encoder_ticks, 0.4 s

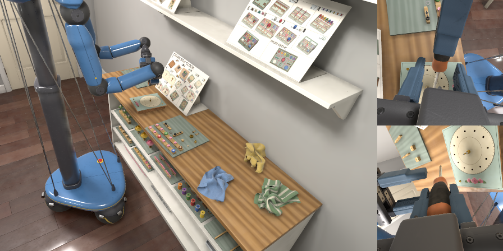R joints -9 3 103 44 -93 17, 449 3 1034, 2 71 -70, 0 -70 -71, 30. L joints -2 3 103 43 -100 -77, 449 51 1029, 0 -67 -74, -100 0 0, 46. Torso joints 840. Base. Camera 117 -1449 1862, 31 73 -61, 94 -32 10
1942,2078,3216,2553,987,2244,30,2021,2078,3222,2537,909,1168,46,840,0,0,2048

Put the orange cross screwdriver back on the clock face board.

1942,2077,3217,2554,987,2244,0,1992,2074,3190,2529,957,1163,46,840,0,0,2048
